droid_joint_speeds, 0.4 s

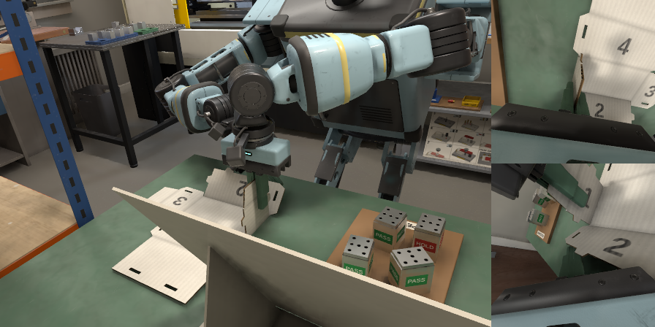R joints 97 37 -72 111 69 -40 46, 536 14 39, 31 79 -52, 53 -60 -60, 0. L joints 136 5 -107 59 -72 82 -128, 626 34 54, 1 0 -100, 2 -100 0, 2. Torso joints 298. Base. Camera 1111 377 445, -71 -53 -47, -56 82 -9

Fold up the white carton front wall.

[0.10, -0.07, 0.02, -0.23, 0.26, -0.02, -0.23, 0.99, -0.02, -0.01, 0.00, -0.02, -0.01, -0.01, -0.01, 1.00, 0.001, 0.000, 0.000, 0.000]
